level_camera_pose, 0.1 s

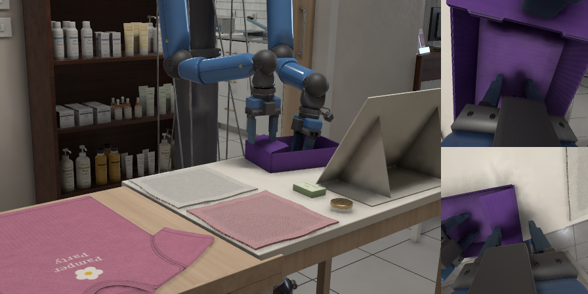R 132 406 1625, 0 100 0, -91 0 -41, 60. L 257 475 1681, -17 98 -8, -41 0 91, 49. Base. Camera 1272, 0 26 97, 100 -2 0
R533602656500600500409500459060 L564619670483598492459500591049 B500500500

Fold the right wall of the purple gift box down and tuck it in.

R533604656500600500409500459060 L564620670483598492459500591050
